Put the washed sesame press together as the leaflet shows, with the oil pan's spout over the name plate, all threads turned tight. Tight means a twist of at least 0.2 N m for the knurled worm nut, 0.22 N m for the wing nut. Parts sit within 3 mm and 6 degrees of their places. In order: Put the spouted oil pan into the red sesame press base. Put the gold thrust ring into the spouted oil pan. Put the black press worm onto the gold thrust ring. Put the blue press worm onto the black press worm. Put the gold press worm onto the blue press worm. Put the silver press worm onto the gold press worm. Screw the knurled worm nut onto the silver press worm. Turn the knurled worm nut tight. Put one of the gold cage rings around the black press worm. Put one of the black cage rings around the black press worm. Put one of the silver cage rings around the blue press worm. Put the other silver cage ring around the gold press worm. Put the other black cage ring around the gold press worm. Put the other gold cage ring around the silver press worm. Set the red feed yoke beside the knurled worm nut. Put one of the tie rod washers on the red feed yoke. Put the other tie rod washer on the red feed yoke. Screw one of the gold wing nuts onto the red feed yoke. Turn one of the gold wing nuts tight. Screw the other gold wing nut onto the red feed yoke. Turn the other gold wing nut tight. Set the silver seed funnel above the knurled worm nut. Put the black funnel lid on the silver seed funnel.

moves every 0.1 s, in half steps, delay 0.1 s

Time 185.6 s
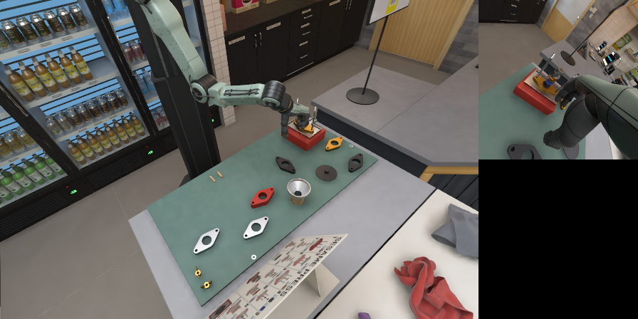C547 R542674445504600495578500562074t520510649i531603650m508603650r487548580e450631474

R466574444498502500500
R471568449
R479548464
R487530478
R494514489
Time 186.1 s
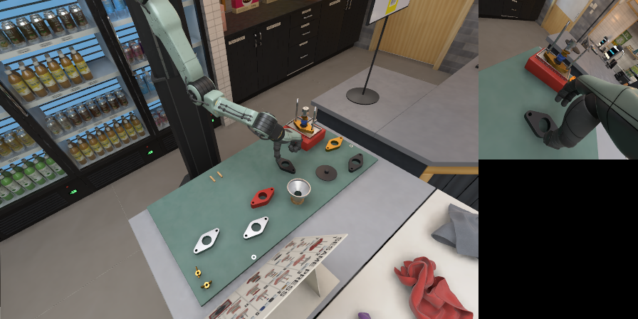C547 R534693431504600495579500561074t520510649i531603650m508603650r487548580e447631469

R498504498
hold
hold
hold
R500512502
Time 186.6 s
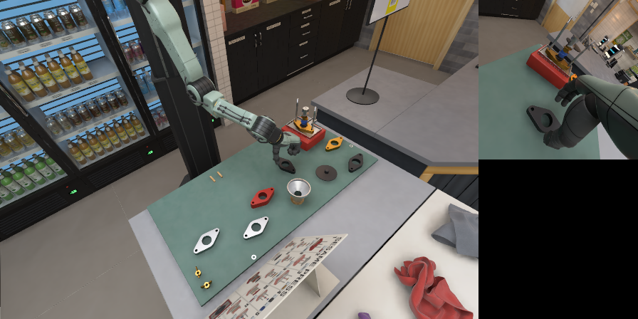C547 R533695430504600495579500561074t520510649i531603650m508603650r487548580e447631469

R500526502500502500500
R500540502
R500550502
R500542502
R500528500
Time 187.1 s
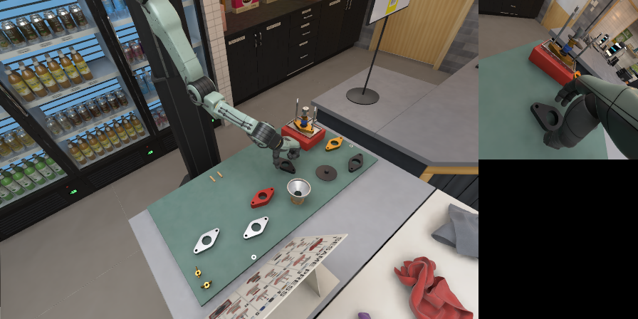C547 R533704430504600495579500561074t520510649i531603650m508603650r487548580e448630468

hold
R498502500
hold
hold
Rt500502500i500498500m500498500
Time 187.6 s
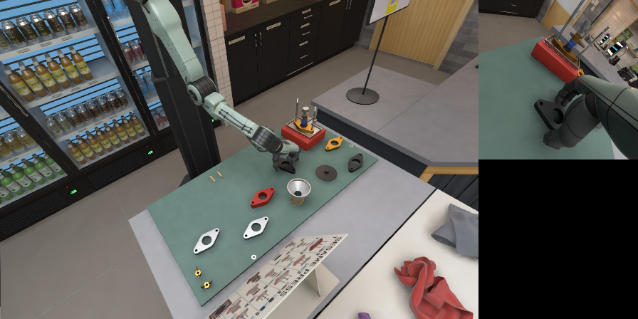C547 R533707430504600495579500561074t520510649i531603650m508603650r487548580e448630468

Rt500505500i500495500m500495500
Rm500495500
R500500500t500504500i500495500m500495500
Rt500504500i500495500m500495500
Ri500495500m500495500
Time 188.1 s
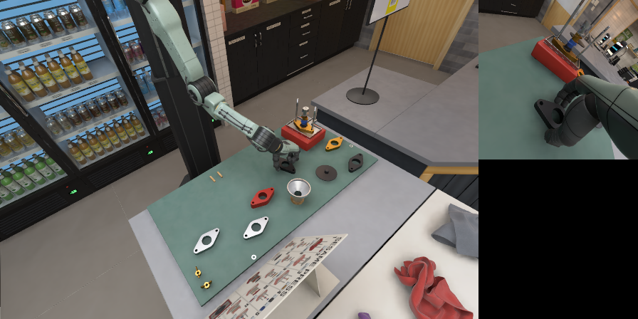C547 R533707430504600495579500561063t520515649i531597650m508597650r487548580e448630468

Rt499504500i500495500m500495500
Rt499504500i500495500m500495500
Rt500504500i500495500m500499500
Rt500499500i500499500m500499500
Rt501514498i499493499m500492498r500500498
Rt502530493i498486497m499485495r500500496
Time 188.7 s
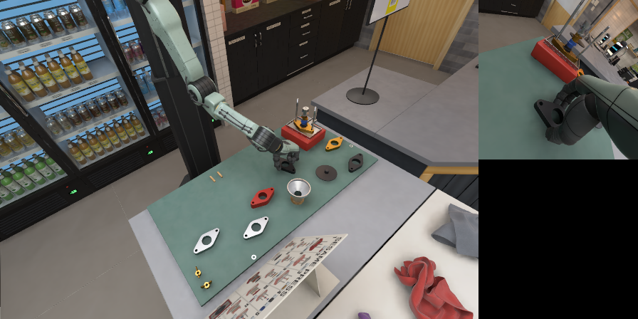C547 R533707430504600495579500561054t519519649i531591650m508592650r487549580e448630468

Rt504540488i498480495m499480493
Rr500500496
Rt503539488i498478495m499478493r500500497
Rr500500497
Rr500501497
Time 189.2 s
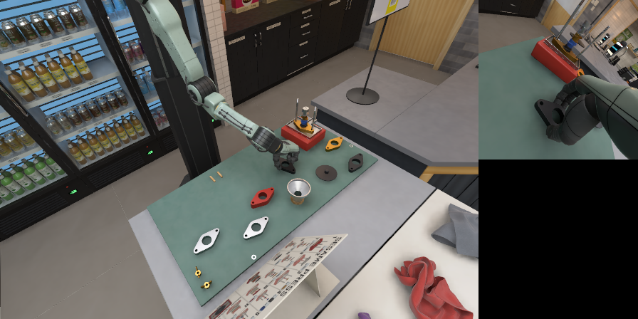C547 R533708430504600495579500561048t520523648i531590650m508590650r487549574e448630468

R500496500
R500484500r500501497
R502466500
R505438507m500479494r500501497
R511418521
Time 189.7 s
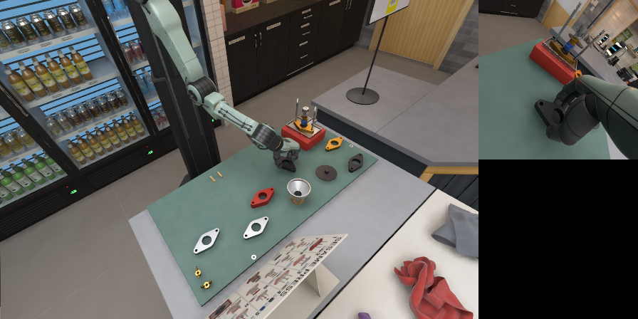C547 R533703430504600494580500561048t520522649i531589650m508590650r487550569e448630468

R519408538500498500500
R529410551t502540488m499479493r500501499
R534416558500498500500
R534420560
R532418560502498500500
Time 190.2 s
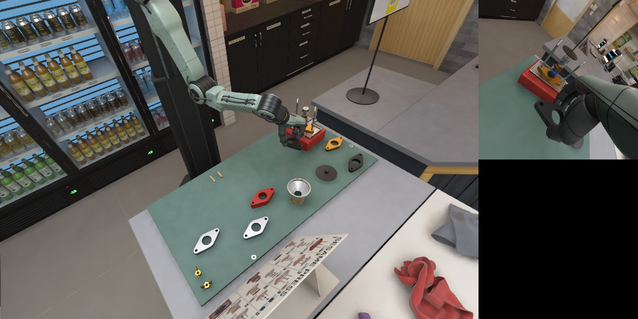C547 R540679443504600494579500562048t520522649i531589650m509590650r487551567e448632474

R532418558
R532418558502498500500
R534420560
R536422562502496500500
R537430564
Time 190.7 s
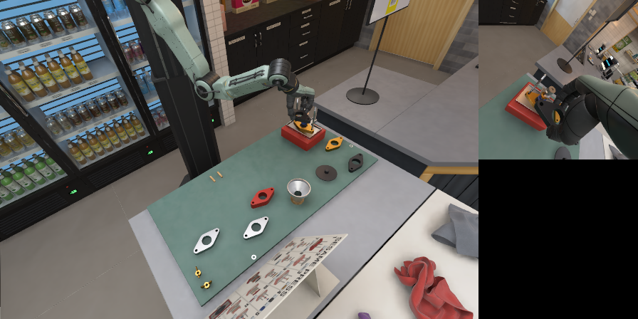C547 R549657459505600494578500563048t519522649i531589650m509590650r487552567e454630478

R539454569500498500500
R540484573
R532502558502498500500
R519508534
R506506513
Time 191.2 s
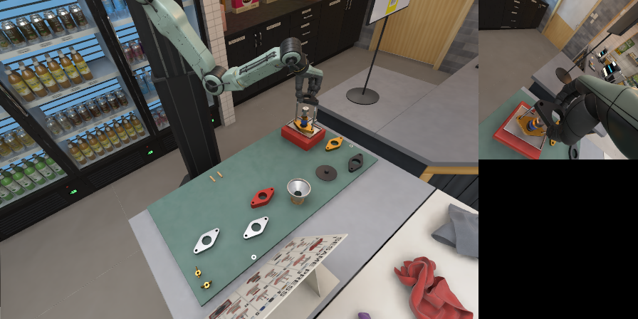C547 R559650477504600495576500565048t519522649i531589650m509590650r487552567e463627482

hold
hold
hold
hold
hold
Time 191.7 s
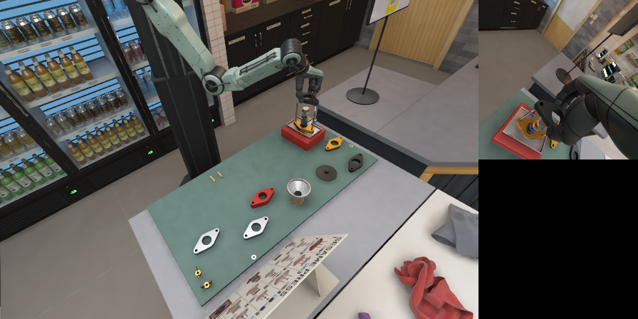C547 R560651478505600495576500565048t519522649i531589650m509590650r487552567e463627483

hold
hold
hold
R500500500498500500500
R500504502
R500506502498502500500
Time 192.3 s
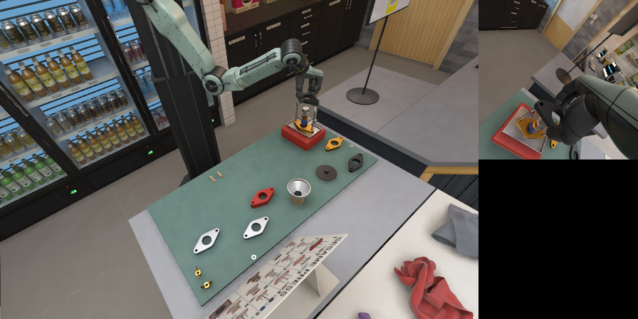C547 R560652478504600495576500565048t519522649i531589650m509590650r487552567e463627483

R498506500
R498504500
R498504500500502498500
R500506500
R500506500
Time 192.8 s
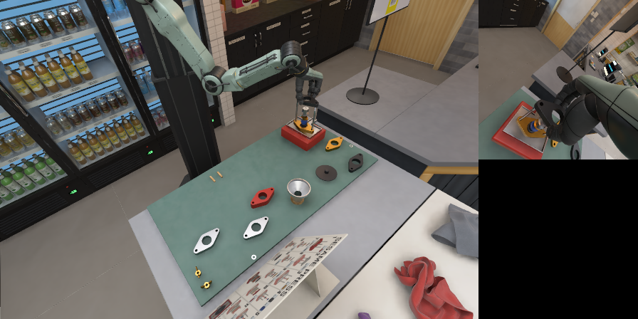C547 R560654478504600494577501564048t519522649i531589650m509590650r487552567e461628484

R498506500
R498506500
R498506500
R500504500
R500502500
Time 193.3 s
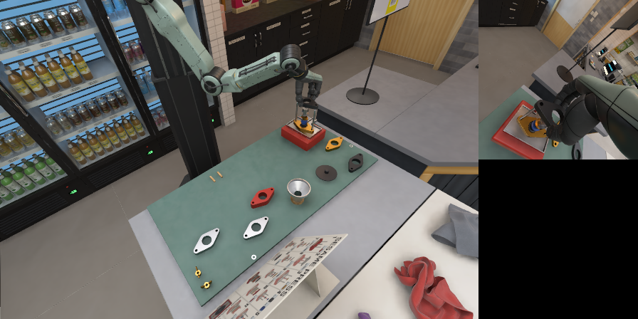C547 R560657478505600494577500563048t519522649i531589650m509590650r487552567e460629484

R498500500
hold
hold
hold
R500506500
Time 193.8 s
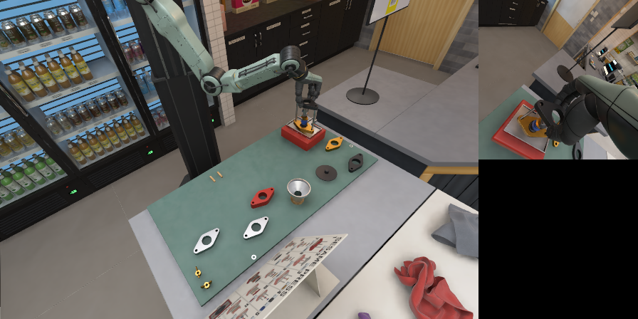C547 R560658478505600494577500563048t519522649i531589650m509590650r487552567e460629484

R500516500
R498534500
R500548500
R500556500
R500558500
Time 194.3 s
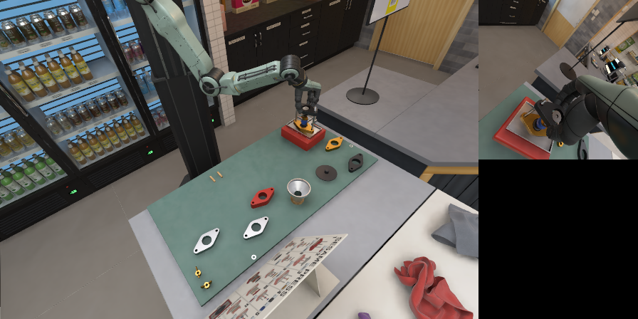C547 R560667478504600494577501563048t519522649i531589650m509590650r487552567e458630485

R498560500
R500560500
R500550500
R500538500
R498526500
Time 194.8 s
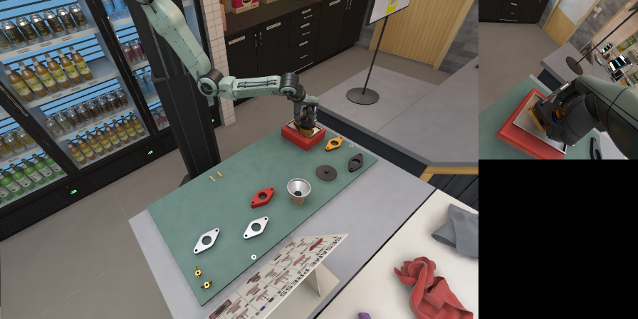C547 R560684478504600494577501563048t519522649i531589650m509590650r487552567e456631486

R498516500
R500506500
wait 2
R500498500t501521496i499490498m499489497
Rt500499500i500499500m500499500
Ri500501500m500501500
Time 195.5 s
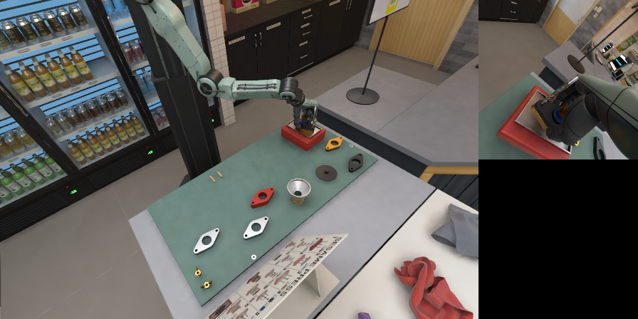C547 R560687478505600494577500563049t519522649i531589650m509590650r487552567e455631486

hold
Rt500501500i500501500m500501500
Rt500500499i500501500m500501500
Rt500496500i500505500m500505500r500500501
Rt500492500i499510500m500508500r500498506
Rt500492500m500508500r500497508
Rt500496500i500504500m499503500r500497508
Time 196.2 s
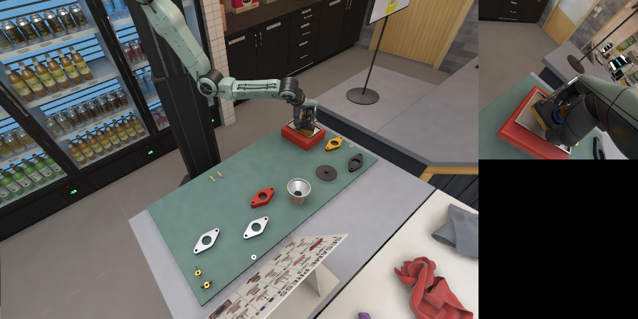C547 R560687478505600494577500563062t520516649i531596650m509597650r487551569e455631486

Rt499500500i500499500r500499506
Rt500501500i500499500r500500504
hold
hold
R498486500t500497500i500503500m500503499r500500501
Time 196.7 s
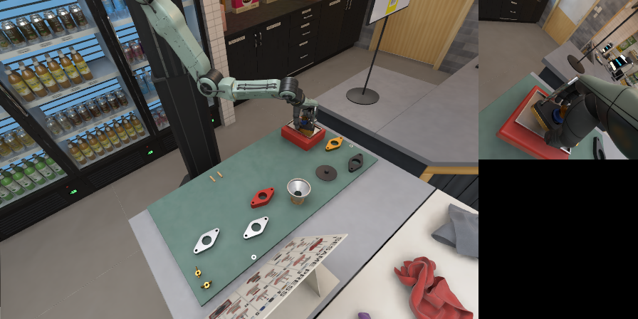C547 R560687478505600494577500563068t519512649i531599650m508600650r487548579e455631486

R498468500
R500440500i500503500m500503500
R500416500
R500402500
R502398500
